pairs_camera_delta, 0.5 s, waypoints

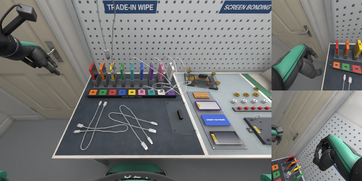R -85 -256 241, -34 31 89, -60 -80 6, 0, tips 17 38 107, 20 52 108, 6 45 64, -10 42 58, -22 41 52. L -321 -89 395, 23 52 82, 58 61 -54, 26, tips 15 -18 124, 15 -76 125, 7 -44 74, -10 -40 66, -21 -39 59. Base. Head 0 43. Camera 489, 0 -67 -74

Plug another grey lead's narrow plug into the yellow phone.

R: position x=-83 y=-49 z=+13 rotation rx=+2.8 ry=-1.1 rz=+3.1 grip=+1 thumb thumb_x=+1 thumb_y=+4 thumb_z=-2 index index_x=+0 index_y=-3 index_z=-2 middle middle_x=+0 middle_y=+0 middle_z=+0 ring ring_x=+0 ring_y=-1 ring_z=+0 little little_x=+0 little_y=+0 little_z=+0 | L: position x=+32 y=+3 z=+3 rotation rx=+0.0 ry=-0.9 rz=-1.1 grip=-1 thumb thumb_x=+0 thumb_y=+0 thumb_z=+0 index index_x=+0 index_y=+0 index_z=+0 middle middle_x=+0 middle_y=+0 middle_z=+0 ring ring_x=+0 ring_y=+0 ring_z=+0 little little_x=+0 little_y=+0 little_z=-1 | base forward=+0 left=+0 turn_left=+0.0
